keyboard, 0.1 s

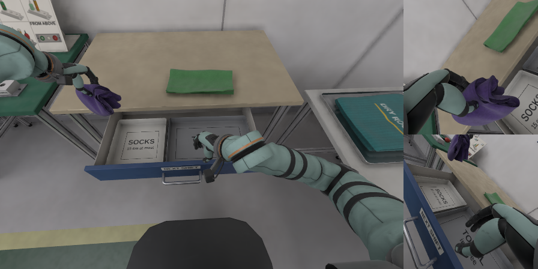R 3 441 227, -20 98 1, -46 -10 88, 35, tips 13 16 105, 18 63 106, 3 63 105. L -329 339 377, 0 100 0, -12 0 -99, 10, tips 9 -34 103, 18 -56 105, 3 -58 104. Base. Head -3 49. Camera 630, 1 83 55, 100 -1 0

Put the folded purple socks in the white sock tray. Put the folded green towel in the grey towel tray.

R> d18 r4 w13 e1 l1 L> x10
